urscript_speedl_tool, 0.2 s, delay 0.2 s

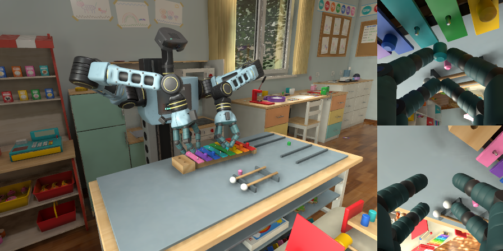R -2 262 648, 24 97 -11, 43 -1 90, 24, tips 18 -20 131, 19 20 131, -19 20 131, -19 -20 131. L 147 298 758, 6 91 -42, 99 -2 11, 10, tips 19 13 131, 19 -13 131, -19 -6 129, -19 8 128. Base. Camera 390, -1 27 96, 100 4 0

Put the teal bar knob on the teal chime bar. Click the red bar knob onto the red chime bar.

speedl(in_tool([0.000, 0.000, 0.000, 0.01, -0.02, 0.01]), a=5) # right
rq_move(199) # right
set_thumb([0.000, 0.000, 0.000]) # right
set_index([0.000, 0.000, 0.000]) # right
set_middle([0.000, 0.000, 0.000]) # right
set_ring([0.000, 0.000, 0.000]) # right
speedl(in_tool([0.002, -0.001, 0.000, 0.00, 0.00, 0.00]), a=5) # left
rq_move(255) # left
set_thumb([0.000, 0.000, 0.000]) # left
set_index([0.000, 0.000, 0.000]) # left
set_middle([0.000, 0.000, 0.000]) # left
set_ring([0.000, 0.000, 0.000]) # left
set_base([0.000, 0.000, 0.00])
